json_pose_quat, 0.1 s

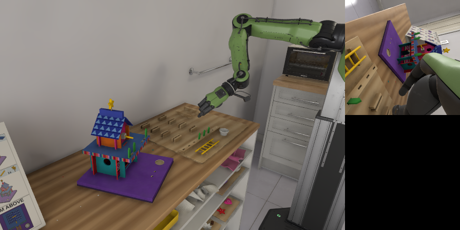R 433 -509 1021, 11 -61 -78, 99 4 11, 10, tips 15 29 124, 15 64 126, 6 43 75, -10 40 66. Base. Camera 1315 -18 1439, -74 -55 -39, -60 80 3
{"arm": {"position": [0.433, -0.509, 1.021], "rotation": [0.271, 0.667, 0.669, -0.187], "gripper": 0.010, "thumb": [0.015, 0.029, 0.124], "index": [0.015, 0.064, 0.126], "middle": [0.006, 0.043, 0.075], "ring": [-0.010, 0.040, 0.066]}, "base": [0.000, 0.000, 0.000]}

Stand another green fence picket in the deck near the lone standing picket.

{"arm": {"position": [0.438, -0.509, 1.019], "rotation": [0.269, 0.666, 0.670, -0.188], "index": [0.015, 0.065, 0.125], "middle": [0.006, 0.044, 0.074]}}
